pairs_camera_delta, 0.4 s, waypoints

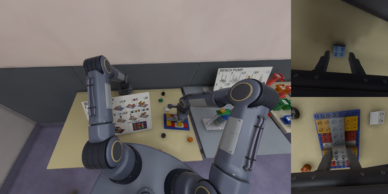R 241 156 825, 0 59 81, 7 -80 59, 36. L -161 0 969, 1 59 80, 95 -26 18, 46. Base. Camera 827, 0 -59 -81

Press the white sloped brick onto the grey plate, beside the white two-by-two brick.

R: position x=+0 y=-1 z=-2 grip=+5 | L: position x=+0 y=+0 z=+0 | base forward=+0 left=+0 turn_left=+0.0
